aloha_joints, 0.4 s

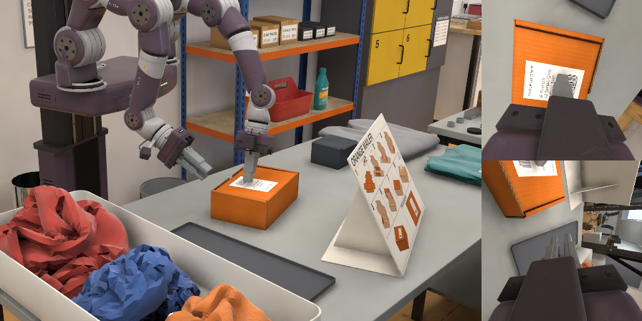R joints -3 22 73 101 1 -74 -90, 426 -177 153, 85 2 -53, 53 1 85, 13. L joints -19 48 39 61 38 31 -103, 486 -35 99, 0 -33 -94, -100 -1 1, 0. Torso joints 818. Base. Camera 1139 -1485 731, -40 85 -34, 90 43 3
[-0.336, 0.832, 0.685, 1.068, 0.663, 0.540, -1.793, 0.00, -0.044, 0.379, 1.270, 1.766, 0.019, -1.287, -1.563, 0.14, 0.818, 0.000, 0.000, 0.000]

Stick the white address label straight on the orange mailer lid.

[-0.356, 0.742, 0.773, 1.135, 0.741, 0.486, -1.863, 0.00, -0.044, 0.378, 1.269, 1.766, 0.019, -1.286, -1.563, 0.14, 0.818, 0.000, 0.000, 0.000]
